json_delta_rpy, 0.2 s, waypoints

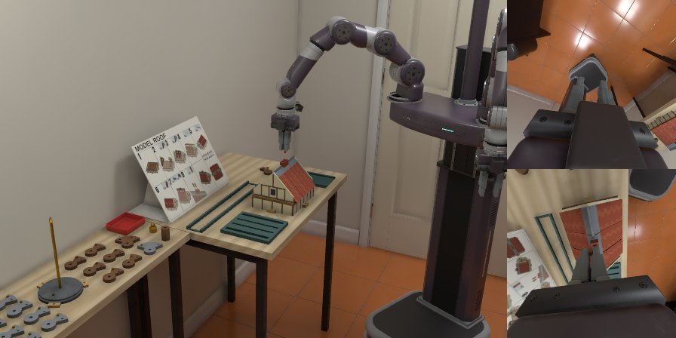R 472 -396 216, 0 -1 -100, -41 91 -1, 8. L 331 345 259, -3 -2 -100, 68 -73 -1, 28. Base. Camera 1823 1141 948, -57 -73 -37, -79 62 0

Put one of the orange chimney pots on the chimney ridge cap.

{"right": {"position": {"x": 6.3, "y": 9.6, "z": -3.3}, "rotation": {"roll": 0.3, "pitch": -0.2, "yaw": 0.0}, "grip": 0.00}, "left": {"position": {"x": -0.2, "y": -0.3, "z": 0.1}}, "base": {"forward": -0.1, "left": 0.1, "turn_left": 0.0}}
